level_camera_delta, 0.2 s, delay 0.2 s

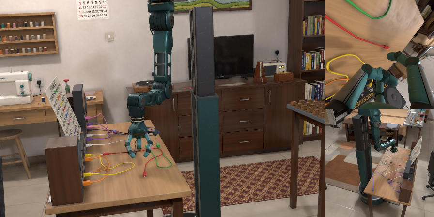R -129 563 1514, 3 78 -63, 4 -63 -78, 42, tips 0 30 106, 26 15 152, -25 14 153. Base. Camera 628, -1 23 97, 100 5 0

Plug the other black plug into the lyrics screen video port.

R469497599498494500501t500500500i500500500m500501500 B500500500
